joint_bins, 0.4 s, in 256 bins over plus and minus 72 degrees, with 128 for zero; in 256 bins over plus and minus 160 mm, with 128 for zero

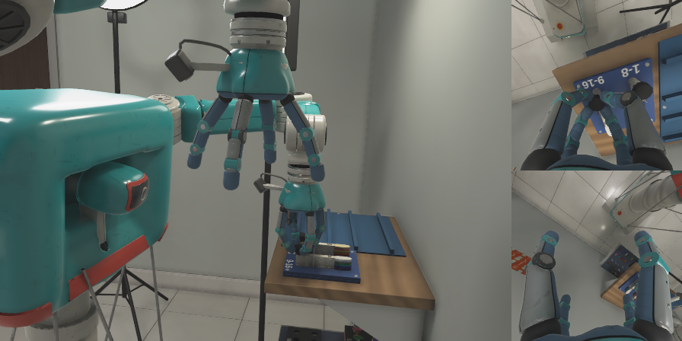R joints 117 56 -74 100 121 -99 -17, 405 -141 257, 0 0 -100, 0 100 0, 126, tips 0 -73 123, 72 0 123, 0 72 123, -72 0 123. L joints 86 55 -73 116 -87 87 -156, 408 166 46, 1 1 -100, -57 82 0, 18, tips 0 15 123, 16 0 124, 0 -16 122, -16 0 123. Torso joints 341. Base. Camera 546 -604 355, -28 94 -21, 96 29 3

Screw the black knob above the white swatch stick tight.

128 128 128 128 128 128 128 255 128 128 128 128 128 128 128 128 128 128 128 128 128 128 127 128 128 127 113 7 128 128 128 128 129 128 128 128 128 127 129 128 129 128 128 128
